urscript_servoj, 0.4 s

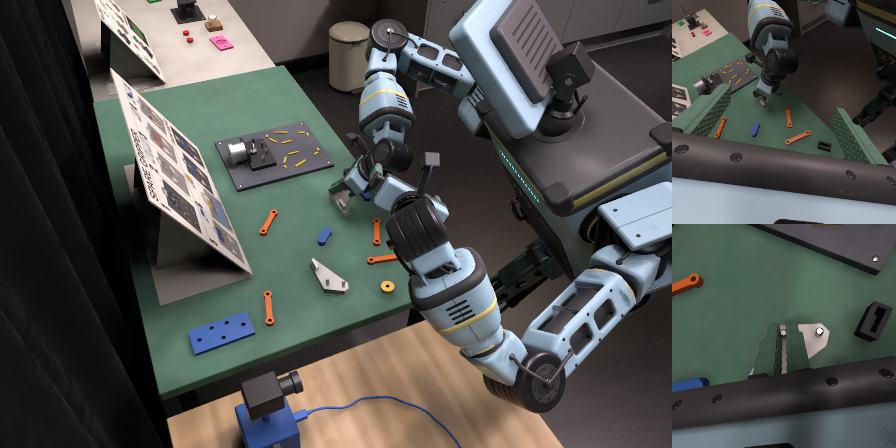R joints -38 142 57 127 -123 91 130, 509 -255 38, 53 -43 -73, -62 -78 1, 7. L joints 104 30 -31 95 125 -89 120, 465 87 320, -27 -88 -39, -80 43 -41, 110. Torso joints 355. Base. Camera 767 759 938, -18 -69 -70, -97 24 1
servoj([-0.6656, 2.4749, 0.9916, 2.2211, -2.1554, 1.5953, 2.2697]) # right
rq_move(239) # right
servoj([1.8126, 0.5271, -0.5489, 1.6511, 2.1761, -1.5560, 2.0878]) # left
rq_move(0) # left
set_torso([0.355])
set_base([0.000, 0.000, 0.0000])

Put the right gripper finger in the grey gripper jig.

servoj([-0.5146, 2.1574, 0.9251, 2.2711, -2.2702, 1.3185, 1.7800]) # right
rq_move(255) # right
servoj([1.8146, 0.5269, -0.5487, 1.6508, 2.1764, -1.5563, 2.0888]) # left
